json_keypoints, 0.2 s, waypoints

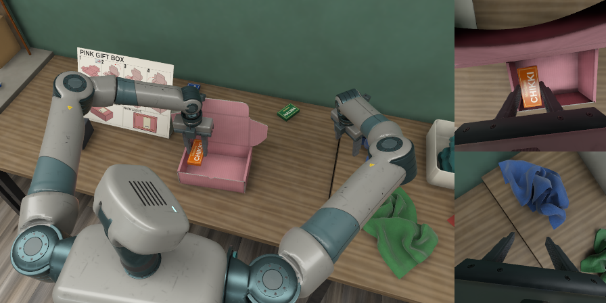R 767 -483 858, 15 -19 -97, -77 -63 0, 84. L 639 60 883, 0 0 -100, -3 -100 0, 49. Base. Camera -183 -219 1972, 60 12 -79, 16 -99 -3
{"right": {"points": [748.8, -460.6, 974.8, 807.1, -450.2, 858.3, 726.7, -515.9, 858.5]}, "left": {"points": [638.9, 59.4, 1003.0, 637.9, 25.0, 882.9, 640.2, 94.0, 883.0]}, "base": [0.0, 0.0, 0.000]}

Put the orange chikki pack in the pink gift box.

{"right": {"points": [749.4, -461.0, 974.6, 807.3, -450.6, 857.8, 726.8, -516.2, 858.2]}, "left": {"points": [637.4, 59.9, 968.1, 636.5, 27.3, 848.1, 638.6, 92.7, 848.2]}, "base": [-0.2, 0.4, 0.000]}
